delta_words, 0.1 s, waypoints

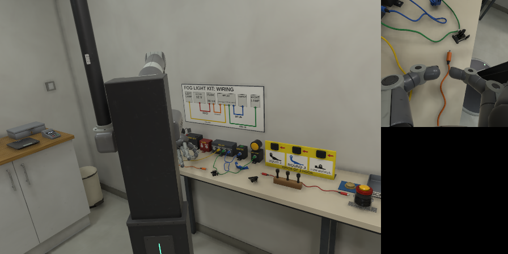R -36 669 1446, 63 68 -39, -39 -16 -91, 15, tips 0 -20 158, 30 124 157, 0 18 160, -30 125 157. Base. Camera 733, -3 31 95, 99 10 0

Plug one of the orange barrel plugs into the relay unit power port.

R left 9 down 10 near 16 tipaway 1 cw 6 tipright 1 open 1t500500500i500499501m500501500 B500500500
